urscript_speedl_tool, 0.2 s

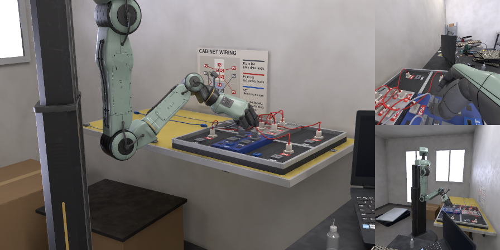R 217 415 1665, 46 74 49, 74 -1 -68, 19, tips 19 29 148, 20 84 150, 8 52 89, -13 48 79. Base. Camera 531, -1 24 97, 100 2 0

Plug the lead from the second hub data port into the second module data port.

speedl(in_tool([0.128, -0.113, -0.020, 0.24, -0.20, -0.48]), a=5)
rq_move(211)
set_thumb([0.000, 0.000, 0.000])
set_index([0.000, 0.000, 0.000])
set_middle([-0.002, 0.006, 0.004])
set_ring([0.000, 0.000, 0.000])
set_base([0.000, 0.000, 0.00])
